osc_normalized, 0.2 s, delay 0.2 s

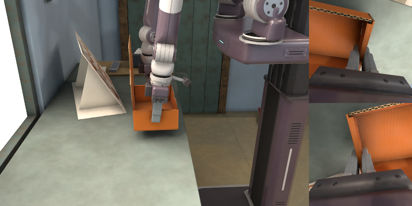R 401 -8 90, 0 0 -100, -1 100 0, 13. L 393 216 88, 13 1 -99, -1 100 1, 13. Base. Camera 437 1146 574, -4 -91 -42, -100 5 -1

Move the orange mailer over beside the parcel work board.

[0.002, -0.003, -0.001, 0.000, 0.000, 0.000, 1.00, 0.002, -0.003, 0.000, 0.000, 0.000, 0.000, 1.00, -0.023, -0.383, -0.012]
